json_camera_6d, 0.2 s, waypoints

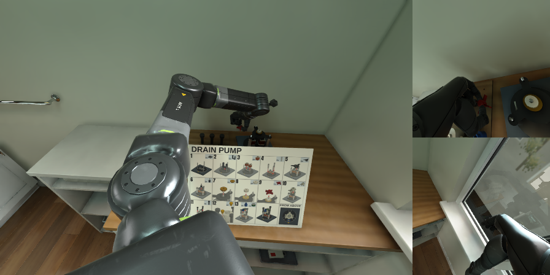R 498 192 51, 0 76 65, 91 -28 32, 96, tips 15 -12 123, 21 106 124, 4 106 125, -13 107 122, -28 104 102. L 172 -45 831, 0 76 66, 43 59 -68, 4, tips 18 -33 107, 18 -58 108, 6 -45 64, -10 -42 57, -22 -41 52. Base. Head 65 41. Camera 1487, 0 -76 -65
{"right": {"position": [0.498, 0.192, 0.051], "rotation": [-0.421, -0.592, 0.688, 0.907, -0.275, 0.318], "gripper": 0.096, "thumb": [0.015, -0.012, 0.123], "index": [0.021, 0.106, 0.124], "middle": [0.004, 0.106, 0.125], "ring": [-0.013, 0.107, 0.122], "little": [-0.028, 0.104, 0.102]}, "left": {"position": [0.172, -0.045, 0.831], "rotation": [0.901, -0.282, 0.329, 0.434, 0.592, -0.680], "gripper": 0.004, "thumb": [0.018, -0.033, 0.107], "index": [0.018, -0.058, 0.108], "middle": [0.006, -0.045, 0.064], "ring": [-0.010, -0.042, 0.057], "little": [-0.022, -0.041, 0.052]}, "base": [0.000, 0.000, 0.000], "head": [1.136, 0.712]}

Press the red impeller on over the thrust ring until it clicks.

{"right": {"position": [0.498, 0.192, 0.050], "rotation": [-0.421, -0.593, 0.686, 0.907, -0.276, 0.318], "gripper": 0.096, "thumb": [0.015, -0.012, 0.123], "index": [0.021, 0.106, 0.124], "middle": [0.004, 0.106, 0.125], "ring": [-0.013, 0.107, 0.122], "little": [-0.028, 0.104, 0.102]}, "left": {"position": [0.267, -0.060, 0.824], "rotation": [0.981, -0.126, 0.145, 0.192, 0.642, -0.742], "gripper": 0.000, "thumb": [0.018, -0.035, 0.104], "index": [0.019, -0.053, 0.106], "middle": [0.007, -0.045, 0.064], "ring": [-0.010, -0.042, 0.057], "little": [-0.021, -0.040, 0.052]}, "base": [0.001, 0.000, 0.000], "head": [1.136, 0.712]}
